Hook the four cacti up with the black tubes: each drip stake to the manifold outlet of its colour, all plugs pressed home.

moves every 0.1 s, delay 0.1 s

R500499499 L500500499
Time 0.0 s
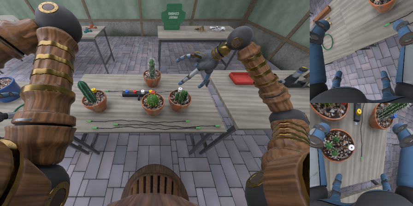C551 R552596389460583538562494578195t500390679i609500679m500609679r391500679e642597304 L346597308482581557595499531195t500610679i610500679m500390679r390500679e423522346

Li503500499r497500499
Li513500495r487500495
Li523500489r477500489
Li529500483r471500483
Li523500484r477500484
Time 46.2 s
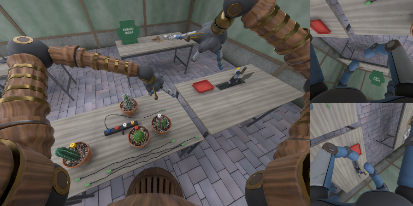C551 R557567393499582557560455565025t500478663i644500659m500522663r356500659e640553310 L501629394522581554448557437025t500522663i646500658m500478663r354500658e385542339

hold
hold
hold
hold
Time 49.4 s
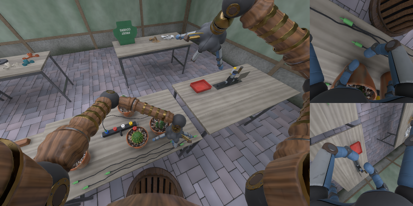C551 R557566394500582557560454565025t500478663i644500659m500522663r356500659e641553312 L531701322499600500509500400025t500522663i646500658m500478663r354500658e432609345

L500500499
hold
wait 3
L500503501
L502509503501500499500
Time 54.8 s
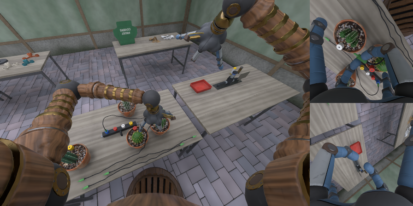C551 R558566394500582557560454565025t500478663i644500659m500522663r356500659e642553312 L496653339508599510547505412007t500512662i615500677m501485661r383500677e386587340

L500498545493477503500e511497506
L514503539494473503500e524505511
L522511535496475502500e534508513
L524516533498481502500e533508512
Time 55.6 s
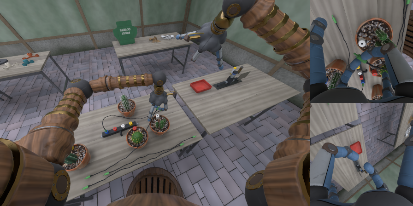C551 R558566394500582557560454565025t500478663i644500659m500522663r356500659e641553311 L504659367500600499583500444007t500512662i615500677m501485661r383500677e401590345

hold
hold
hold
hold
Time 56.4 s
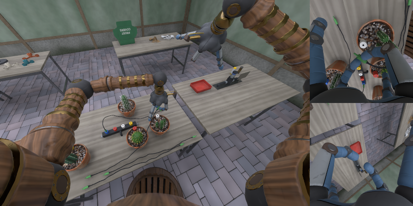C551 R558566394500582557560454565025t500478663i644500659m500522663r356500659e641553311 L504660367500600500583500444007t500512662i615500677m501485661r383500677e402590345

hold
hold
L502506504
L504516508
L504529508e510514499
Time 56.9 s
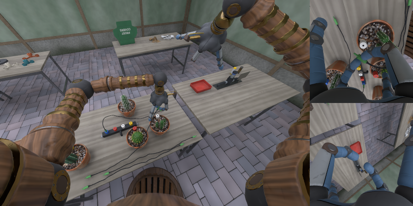C551 R558566394500582557560454565025t500478663i644500659m500522663r356500659e641553311 L505662368500600500583500444007t500512662i615500677m501485661r383500677e404592346

L503538505500499500500e509516498
L501536502
L499529500
L499519499
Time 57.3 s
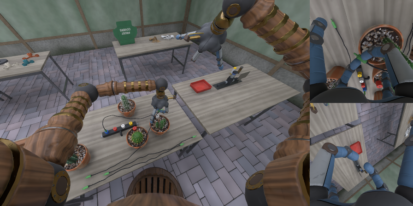C551 R558566394500582557560454565025t500478663i644500659m500522663r356500659e641553311 L506677370500600499583500445007t500512662i615500677m501485661r383500677e406599344

L499513499
L499509499
L500508499
L499509499
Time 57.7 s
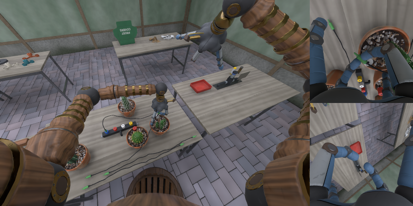C551 R558566394500582557560454565025t500478663i644500659m500522663r356500659e641553311 L507683371500600500583500445007t500512661i615500677m501485661r383500677e406602343

L498509498e501501500
L497507497e500501500
L497503497
L498501497
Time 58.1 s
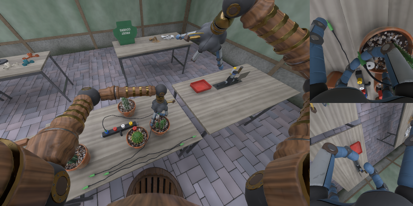C551 R558566394500582557560454565025t500478663i644500659m500522663r356500659e641553311 L506686370500600500583500445007t500512662i615500677m501485661r383500677e406602343

hold
hold
hold
hold
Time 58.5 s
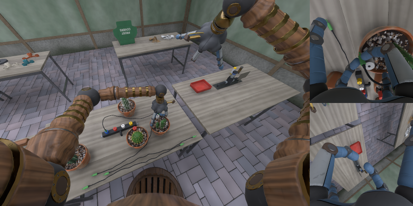C551 R558566394500582557560454565025t500478663i644500659m500522663r356500659e641553311 L506686370500600500583500445007t500512662i615500677m502485661r383500677e406602343

hold
L499499498
L499496499
L500491499
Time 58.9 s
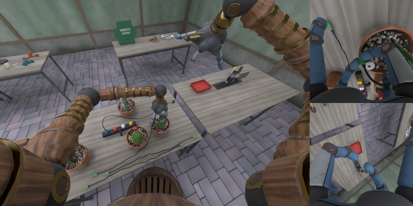C551 R558566394500582557560454565025t500478663i644500659m500522663r356500659e641553311 L506686370500600500583500445007t500512662i615500677m502485662r383500677e406602343

L500481499498499501500t500495496m499509494r502500500
L498473498494496502500t500497498i499500500m499506497
L495476495487491505500i500500499m499505497r501500500e513490507
L493485492482488508500i501500499r499500500e520494507
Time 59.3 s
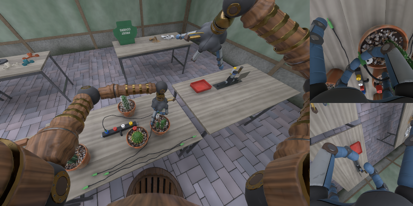C551 R558566394500582557560454565025t500478663i644500659m500522663r356500659e641553311 L506677370498600493586498448007t500512662i615500678m500485662r385500677e408599345

L493493491480487509500m500506496e524500506
L493499491481487510500t500496497m500507495e524504504
L494503493486490508500m500508495e520505502
L496504495492495505500t500495496r501500500
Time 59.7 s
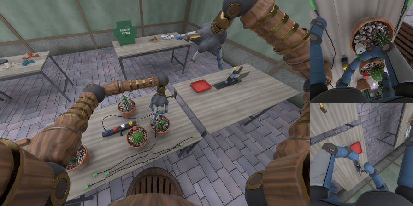C551 R558566394500582557560454565025t500478663i644500659m500522663r356500659e641553311 L503675365489593465594499466007t500512662i616500677m500485662r384500677e417600346

L497503496497498502500t500494496m500509494
hold
Lm500510493
Lt500494495
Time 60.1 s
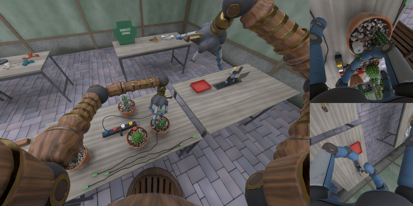C551 R557566393500582557560454565025t500478663i644500659m500522663r356500659e641553311 L502677364487591460595500470007t500512662i616500677m500485662r385500677e418601346

hold
hold
L499503500
L500506500
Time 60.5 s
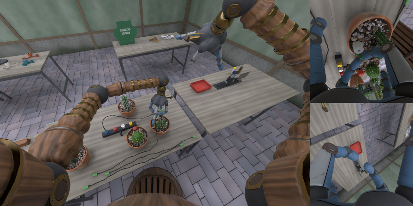C551 R558567394500582557560454565025t500478663i644500659m500522663r356500659e641553311 L502677364487591460595500469007t500512663i616500677m500485662r385500677e418601346

L500507500t500493495
L499507499
L499506499
L499504499
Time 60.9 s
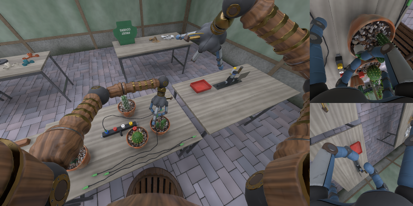C551 R558567394500582557560454565025t500478663i644500659m500522663r356500659e641553311 L502680365487591460595500469007t500512663i616500677m500485662r385500677e419603346

hold
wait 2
Lt500497498m500505497
Lt500500501m500501500
L498501499t500501500m500499500
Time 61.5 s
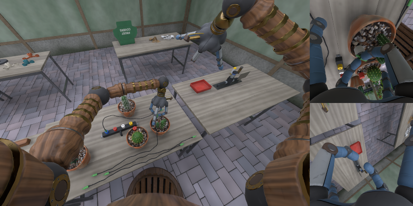C551 R558567394500582557560454565025t500478663i644500659m500522663r356500659e641553311 L502681365487591460595500469007t500512663i616500677m500485662r385500677e419603346

L498502499m500499500
Lm501500500
L499502499m501500500
Lt500499500
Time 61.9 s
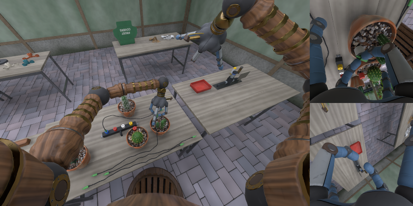C551 R558567394500582557560454565025t500478663i644500659m500522663r356500659e641553311 L502682365487591460595500469009t500513663i616500677m500485662r385500677e419603345

L499501499m500501500
L498501499
hold
Lt500499500
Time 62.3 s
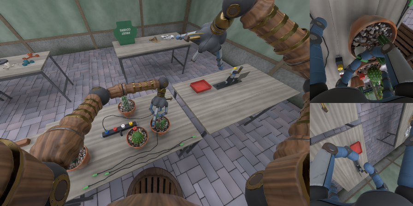C551 R558567394500582557560454565025t500478663i644500659m500522663r356500659e641553311 L502682365487591460595500469008t500513663i616500677m499485662r385500677e419603346

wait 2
Lt500497498i529500482m501503498r471500482
Lt500495496i523500487m501507495r477500487
Lt500493494i509500495m501511492r490500495
Lt500493495i493500505r508500505
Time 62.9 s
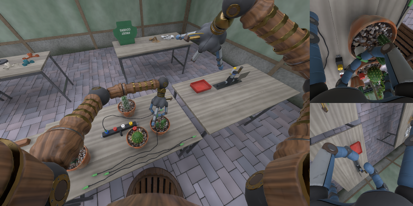C551 R557567394500582557560454565025t500478663i644500659m500522663r356500659e641553311 L502682365487591460595500469008t500512662i638500665m499485661r363500665e419603345

Lr508500505
Li492500505m500510493r508500505
Li494500504r508500505
Li495500503r509500505
